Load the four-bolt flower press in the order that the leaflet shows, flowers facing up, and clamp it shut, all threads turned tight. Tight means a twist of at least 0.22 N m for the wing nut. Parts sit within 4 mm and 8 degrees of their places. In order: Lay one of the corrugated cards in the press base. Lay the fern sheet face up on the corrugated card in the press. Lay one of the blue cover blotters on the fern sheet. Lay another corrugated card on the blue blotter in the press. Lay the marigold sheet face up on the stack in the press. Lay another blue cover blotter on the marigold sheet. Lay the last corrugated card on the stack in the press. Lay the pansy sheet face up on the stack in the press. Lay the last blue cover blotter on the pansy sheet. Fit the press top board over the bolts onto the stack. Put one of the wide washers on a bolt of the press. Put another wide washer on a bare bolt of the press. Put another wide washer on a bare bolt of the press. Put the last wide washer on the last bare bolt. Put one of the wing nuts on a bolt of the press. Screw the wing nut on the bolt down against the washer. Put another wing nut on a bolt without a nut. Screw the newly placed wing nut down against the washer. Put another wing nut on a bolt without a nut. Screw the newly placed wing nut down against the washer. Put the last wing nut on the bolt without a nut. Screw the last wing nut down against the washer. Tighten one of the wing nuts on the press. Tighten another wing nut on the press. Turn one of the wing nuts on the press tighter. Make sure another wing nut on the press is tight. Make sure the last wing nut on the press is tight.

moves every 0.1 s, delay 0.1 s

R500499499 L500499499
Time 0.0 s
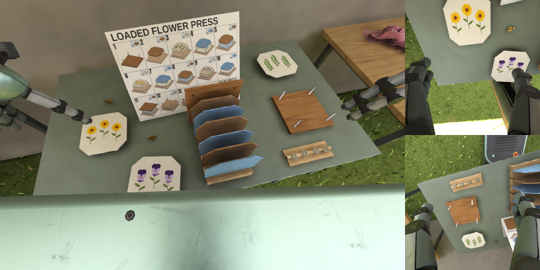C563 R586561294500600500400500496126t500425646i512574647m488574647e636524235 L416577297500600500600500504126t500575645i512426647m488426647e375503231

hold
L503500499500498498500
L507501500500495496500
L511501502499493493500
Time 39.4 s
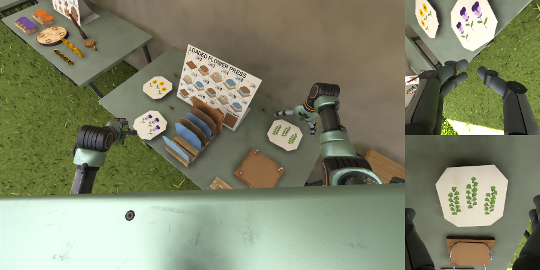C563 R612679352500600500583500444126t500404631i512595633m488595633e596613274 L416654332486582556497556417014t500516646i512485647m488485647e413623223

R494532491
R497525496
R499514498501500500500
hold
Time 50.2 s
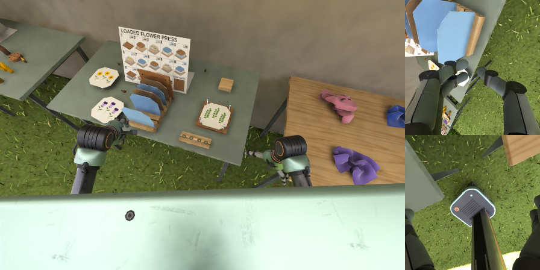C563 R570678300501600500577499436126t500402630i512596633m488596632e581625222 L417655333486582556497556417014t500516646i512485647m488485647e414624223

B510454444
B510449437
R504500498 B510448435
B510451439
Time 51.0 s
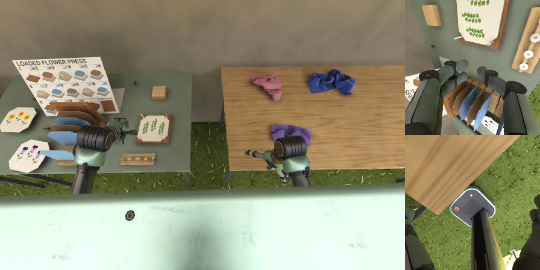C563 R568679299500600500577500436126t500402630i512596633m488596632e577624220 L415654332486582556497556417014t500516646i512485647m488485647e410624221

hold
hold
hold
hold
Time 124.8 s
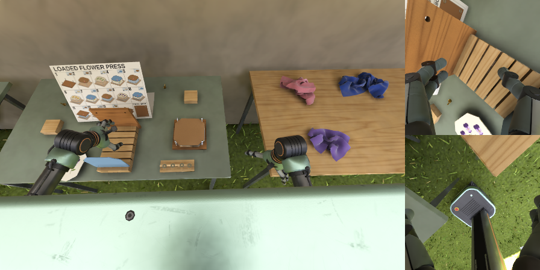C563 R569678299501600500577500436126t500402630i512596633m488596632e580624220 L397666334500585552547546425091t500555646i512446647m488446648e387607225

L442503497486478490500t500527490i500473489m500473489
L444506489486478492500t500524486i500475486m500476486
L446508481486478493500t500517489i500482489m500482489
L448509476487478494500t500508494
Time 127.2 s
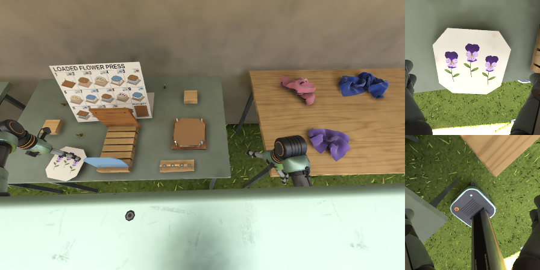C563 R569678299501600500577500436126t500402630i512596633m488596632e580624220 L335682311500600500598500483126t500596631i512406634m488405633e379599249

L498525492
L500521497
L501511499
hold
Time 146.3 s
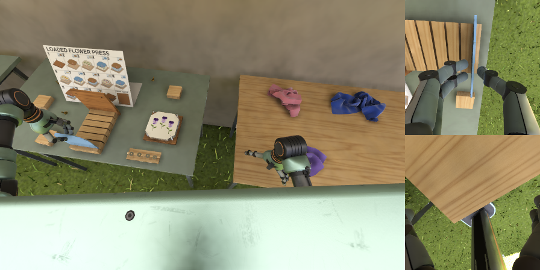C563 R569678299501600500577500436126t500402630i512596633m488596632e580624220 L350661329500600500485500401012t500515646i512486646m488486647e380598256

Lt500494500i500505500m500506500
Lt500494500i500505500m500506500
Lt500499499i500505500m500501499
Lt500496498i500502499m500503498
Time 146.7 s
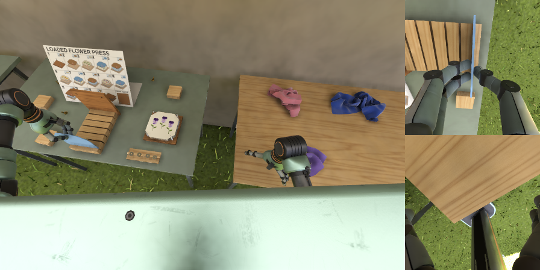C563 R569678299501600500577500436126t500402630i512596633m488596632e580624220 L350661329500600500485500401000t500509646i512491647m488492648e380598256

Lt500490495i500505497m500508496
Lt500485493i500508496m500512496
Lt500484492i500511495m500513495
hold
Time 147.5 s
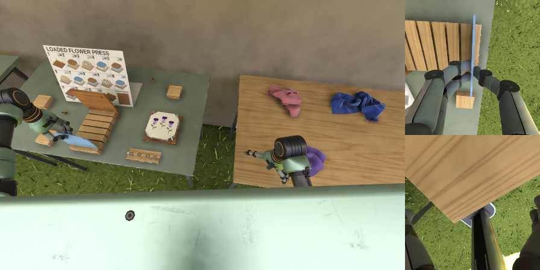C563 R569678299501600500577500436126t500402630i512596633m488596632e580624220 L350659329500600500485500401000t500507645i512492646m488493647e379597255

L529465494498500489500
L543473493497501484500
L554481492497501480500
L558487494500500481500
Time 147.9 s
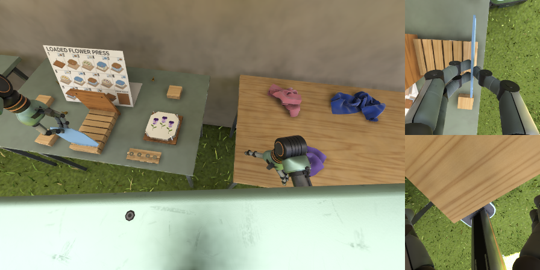C563 R569678299501600500577500436126t500402630i512596633m488596632e580624220 L359645328510599499485500401000t500507645i512492646m488493647e374592252

L559492498504499486500
L559499507511498494500
L560506514518497500500
L560510518522496503500
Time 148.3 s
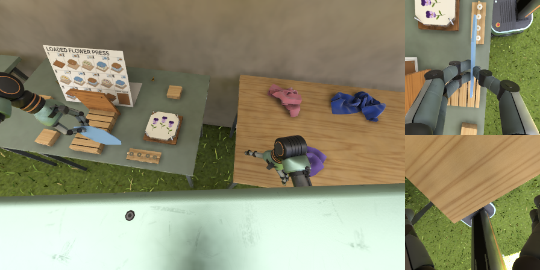C563 R569678299501600500577499436126t500402630i512596633m488596632e580624220 L387641328532595504486509401000t500507645i512492646m488493647e373592246

L558510519522496505500
L558510520522497505500
L555509520521497504500
L551508518520497504500
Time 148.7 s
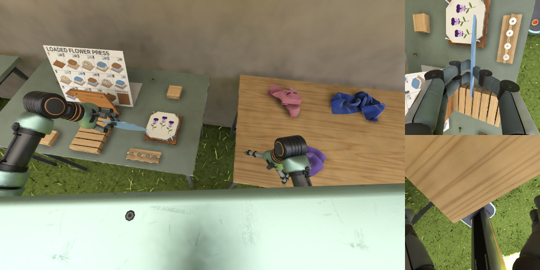C563 R569678299501600500577500436126t500402630i512596633m488596632e580624220 L411645337524590535489539409000t500507645i512492646m488493647e383605239

L546507515519497504500
L544507514518497504500
L543508514517497504500
L543508514517497504500
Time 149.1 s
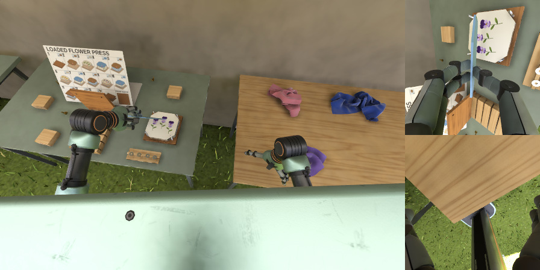C563 R569678299501600500577500436126t500402630i512596633m488596632e580624220 L430649345518579558490560421000t500507645i512492646m488493647e413625234

L531506510512497503500
L513502503
hold
hold
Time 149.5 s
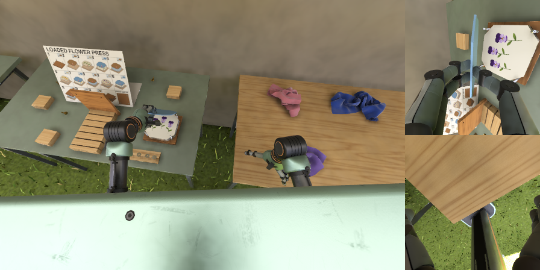C563 R569679299500600500577500436126t500402630i512596633m488596632e579624220 L444651351512567573489574434000t500507645i512492646m488493647e439630230

hold
L500499499
L500500499
hold
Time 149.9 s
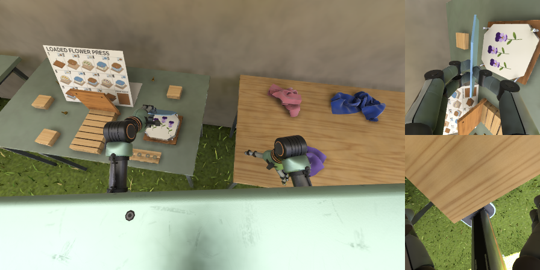C563 R569678299501600500577500436126t500402630i512596633m488596632e580624220 L444651351512567573489574434000t500507645i512492646m488493647e440630230

hold
hold
L498513500
L498527501
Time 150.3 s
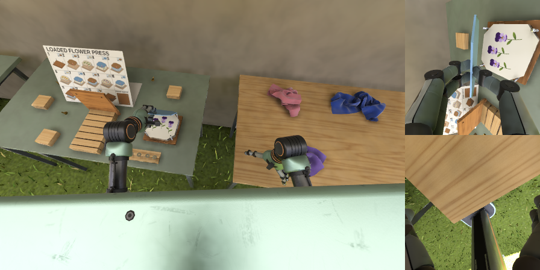C563 R569679299501600500577500436126t500402630i512596633m488596632e580624220 L444652351512567573489574434000t500507645i512492646m488493647e439630230

L498532498501500501500
L499529494
L499526489
L498525486
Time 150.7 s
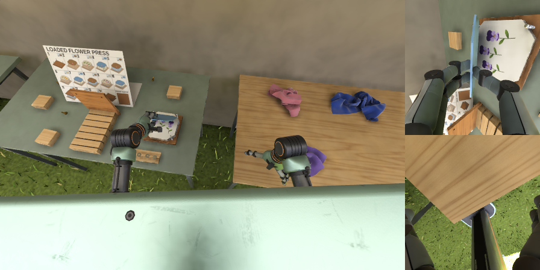C563 R569679299501600500577500436126t500402630i512596633m488596632e580624220 L443663350511567573489574434000t500507645i512492646m488493647e439629228

L497526486
L497526489
L498524492
L499522495499500500500
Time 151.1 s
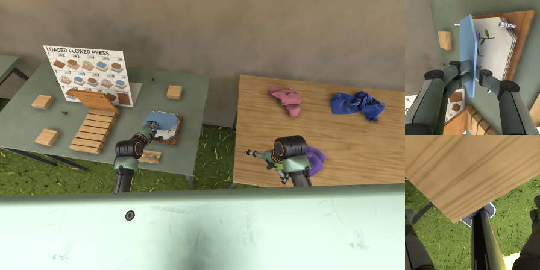C563 R569678299501600500577500436126t500402630i512596633m488596632e580624221 L442676345511566574489575435000t500508646i512492646m488493647e438629223

L500520497
L500517498
L500510499i500508496m500511495
hold
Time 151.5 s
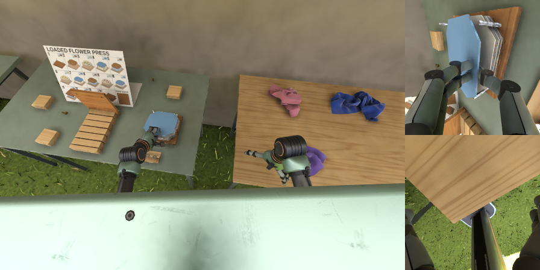C563 R569678299501600500577500436126t500402630i512596633m488596632e580624221 L442684344511566574489575435001t500511647i512493646m488493646e438629223

L500502500
hold
Lt500486493i500506498m500508497
Lt500495498i500502499m500503499
L500500500t500501500i500499500m500499500
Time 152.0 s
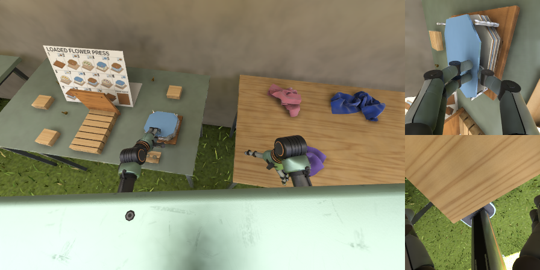C563 R569679299501600500577500436126t500402630i512596633m488596632e580624221 L442685343511566574489575435001t500511647i512492645m488493646e438629223

L499499500t500502500i500498500m500498500
L499498499t500503499i500496500m500496500
L499498495t500503499i500495500m500495500
L499499490t500505499i500493501m500494501
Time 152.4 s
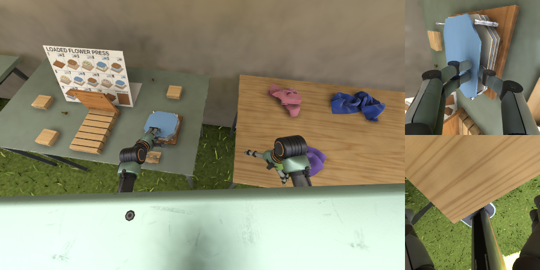C563 R569679299501600500577500436126t500402630i512596633m488596632e580624220 L442685343511567573489574434007t500514647i512490645m488490646e438628222

L498499487t500503499i500497501
L497494487t500500499i500498501
L497479487m500499500
L498463489
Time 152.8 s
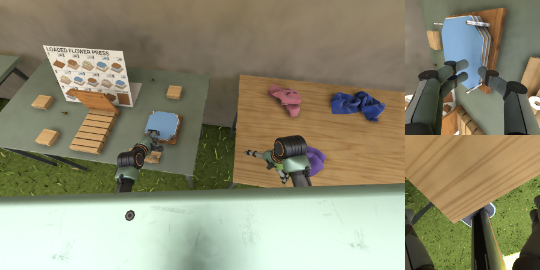C563 R569678299501600500577500436126t500402630i512596633m488596632e580624221 L441684338511567573489574434015t500517646i512486646m488485647e437628218

L499457489
L499459490
L499473494
hold
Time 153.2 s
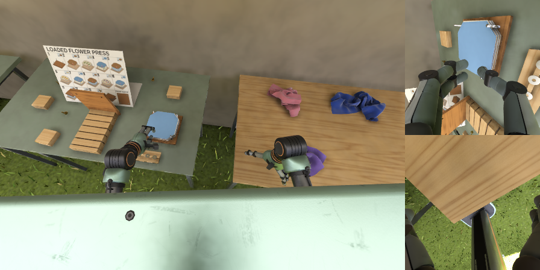C563 R569679299501600500577500436126t500402630i512596633m488596632e580624221 L440666334511567573489574434014t500516646i512485646m488485647e434625212

hold
hold
hold
hold
B500502496
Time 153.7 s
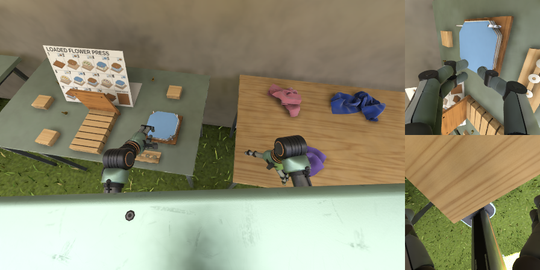C563 R569678299501600500577500436126t500402630i512596633m488596632e580624220 L440665334511567573489574434014t500516646i512485646m488485647e433625211

B500507484
B500514467
B500520451
B500525440
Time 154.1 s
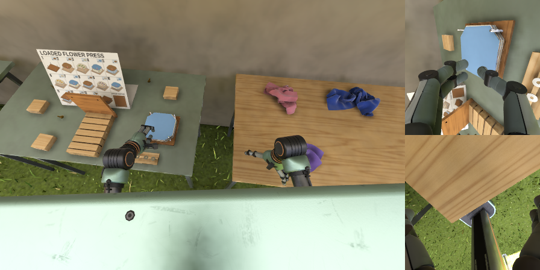C563 R568679299500600500577500436126t500402630i512596633m488596632e579624220 L440665334511567573488574434014t500516646i512485646m488485647e432625211

B501527435
B501528435
B501525440
B500520451
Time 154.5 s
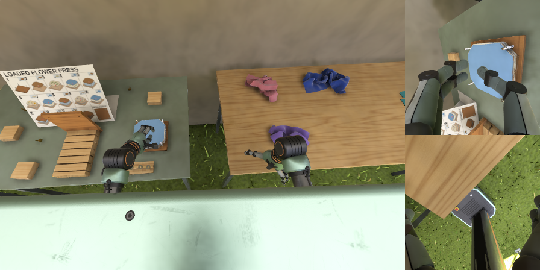C563 R569678299500600500577500436126t500402630i512596633m488596632e580624221 L441665334511567573489574434014t500516646i512485646m488485647e434625212

B500514465
B500507483
hold
hold
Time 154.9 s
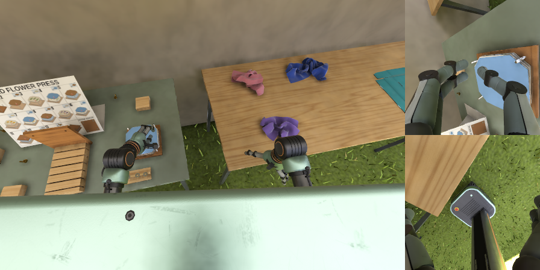C563 R569678299501600500577500436126t500402630i512596633m488596632e581624221 L441666334511567573489574434014t500516646i512485646m488485647e434625211

hold
hold
hold
L477493499495499499500t500501500i500498500m500498500
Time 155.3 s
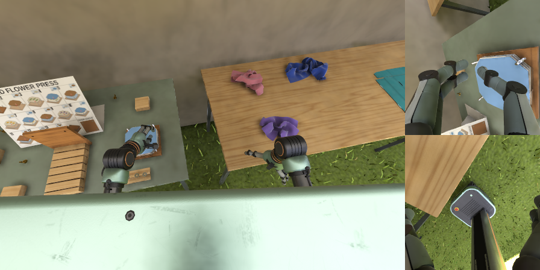C563 R569679299500600500577500436126t500402630i512596633m488596632e579624220 L440665334511567573489574434014t500516646i512485646m488485647e433625211

L456486500490497499500t500506500i500494500m500494500
L446483501488496498500
L445484500488496498500
L446483499488496499500
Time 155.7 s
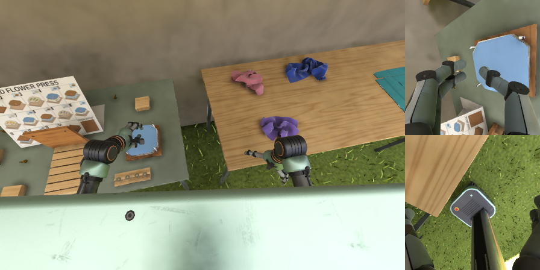C563 R569679299500600500577500436126t500402630i512596633m488596632e579624221 L428662334510574567491568427020t500519646i512482646m488482647e408620217

L446482500487496499500
L446483500487496500500
L446484500488496500500
L445485499488495500500
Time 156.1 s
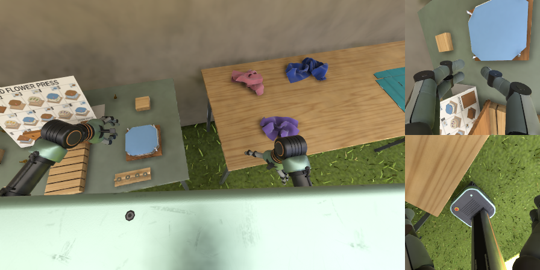C563 R569678299501600500577500436126t500402630i512596633m488596632e580624220 L402655333508586550498551414026t500522646i512479646m488479647e378598227

L446487499488495500500
L444489500487495500500
L443491500487495501500
L444493500488495501500
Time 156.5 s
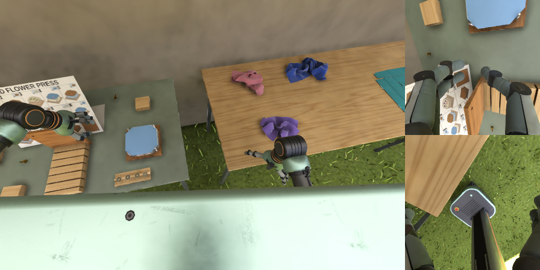C563 R569678299501600500577500436126t500402630i512596633m488596632e580624220 L377649333506594534505534406026t500522646i512479646m488479647e368582235

L445495500488495501500
L444495499488495502500
L444495499488495502500
L450496499489495502500
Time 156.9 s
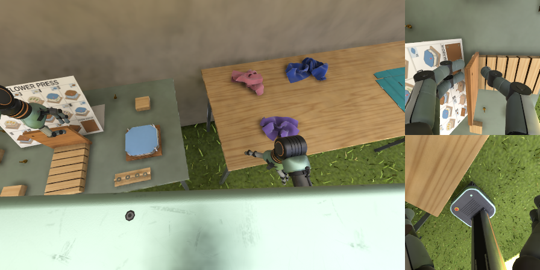C563 R569678299501600500577500436126t500402630i512596633m488596632e580624220 L356647333504598519512518402026t500522646i512479646m488479647e371588246

L457497500490496503500
L463497500491496503500
L480498499494498502500
L494499499
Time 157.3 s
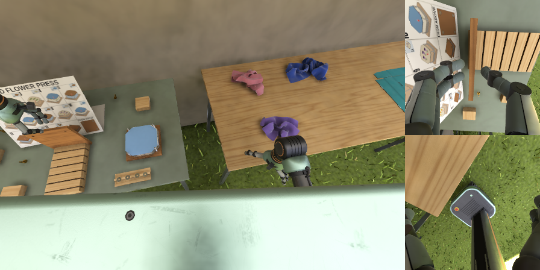C563 R569678299501600500577500436126t500402630i512596633m488596632e580624220 L333646332502600502519501402026t500522646i512479646m488479647e377588265

hold
hold
hold
hold
